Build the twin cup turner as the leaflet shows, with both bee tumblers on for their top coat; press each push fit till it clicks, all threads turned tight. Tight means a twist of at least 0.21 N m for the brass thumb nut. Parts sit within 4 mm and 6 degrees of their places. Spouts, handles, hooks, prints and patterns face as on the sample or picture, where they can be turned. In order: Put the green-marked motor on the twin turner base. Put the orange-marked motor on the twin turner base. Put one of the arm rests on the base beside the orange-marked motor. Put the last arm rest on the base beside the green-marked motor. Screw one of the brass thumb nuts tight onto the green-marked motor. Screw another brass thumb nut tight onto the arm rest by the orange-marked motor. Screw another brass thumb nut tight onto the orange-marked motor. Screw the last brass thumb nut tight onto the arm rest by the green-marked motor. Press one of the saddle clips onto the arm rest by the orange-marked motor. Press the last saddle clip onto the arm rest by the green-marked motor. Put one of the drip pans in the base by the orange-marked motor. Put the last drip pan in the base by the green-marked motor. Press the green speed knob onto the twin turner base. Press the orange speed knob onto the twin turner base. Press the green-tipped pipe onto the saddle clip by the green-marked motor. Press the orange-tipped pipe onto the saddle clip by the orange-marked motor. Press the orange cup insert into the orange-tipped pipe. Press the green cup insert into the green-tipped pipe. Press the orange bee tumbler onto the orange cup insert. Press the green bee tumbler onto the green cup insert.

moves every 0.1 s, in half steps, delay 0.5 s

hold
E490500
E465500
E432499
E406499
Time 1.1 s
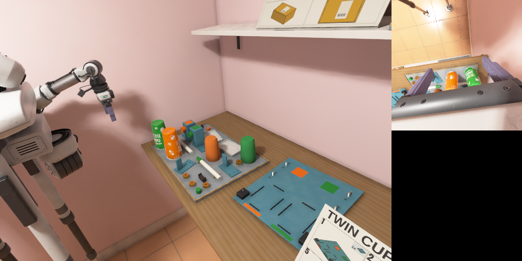C528 R382593496500600500446501584110e298565480

E396499
E407499
E436500
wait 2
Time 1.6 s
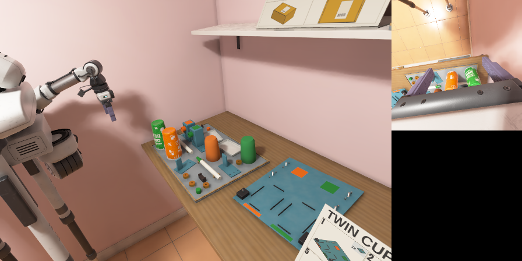C528 R382593495501600500446501584110e298565480

hold
hold
hold
hold
hold
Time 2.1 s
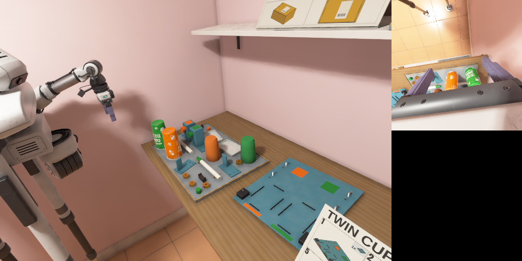C528 R382593495500600500446501584110e298565480

Re503518514
Re509534529
Re513542535
Re512530525
hold
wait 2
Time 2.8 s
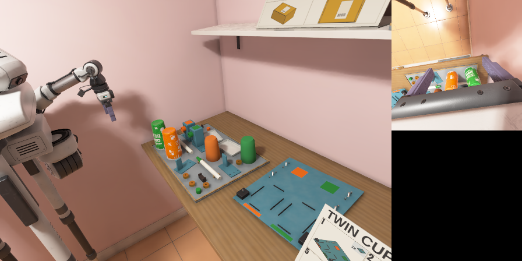C528 R382593495501600500446501584110e298566481

hold
B503497500
B506492499
B510486499
B513482498
B516478498
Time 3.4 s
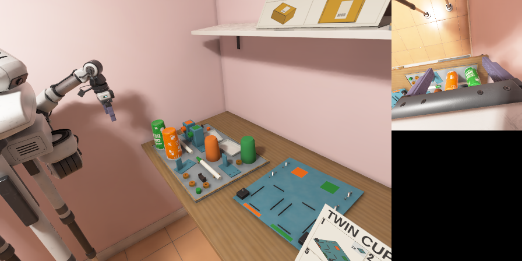C528 R382593495500600500446501584110e300572486

B519474497
B522470497
B524467497
B526464497
B528461497
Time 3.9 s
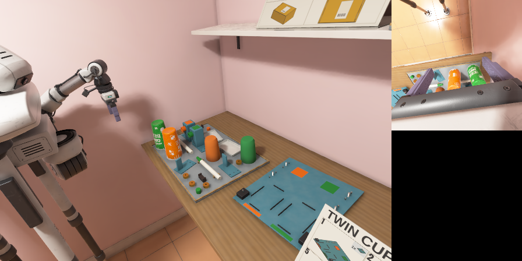C528 R390593492500600500447501585110e307572484

B530459496
B531457496
B532456496
B532456496
B532457496
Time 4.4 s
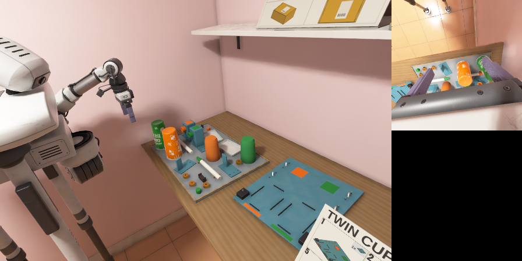C528 R411593484500600500448501585110e326572476

B531457496
B530458496
B529459496
B528461496
B527464496
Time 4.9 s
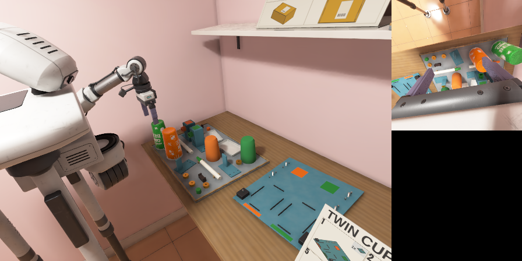C528 R439593471500600500449501586110e354572466

B524467497
B522471498
B519475498
B516479498
B512483498
